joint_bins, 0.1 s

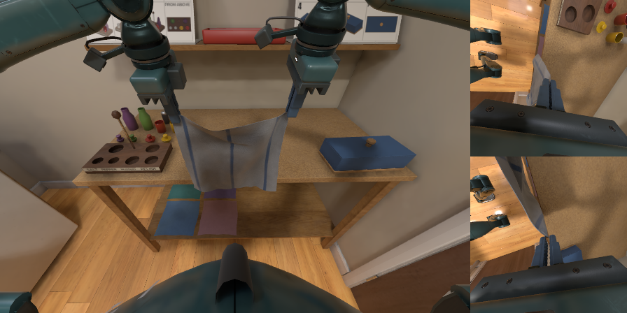R joints 123 35 -94 100 108 -95 -24, 452 -130 321, 23 0 -97, 97 -1 23, 6. L joints 113 38 -84 103 100 -100 156, 453 140 304, 23 0 -97, 97 0 23, 2. Torso joints 300. Base. Head 0 41. Camera 113 0 476, 75 0 -66, 0 -100 0

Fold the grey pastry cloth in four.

125 130 127 132 124 131 130 15 125 129 127 131 125 131 129 0 128 128 128 128 128 128
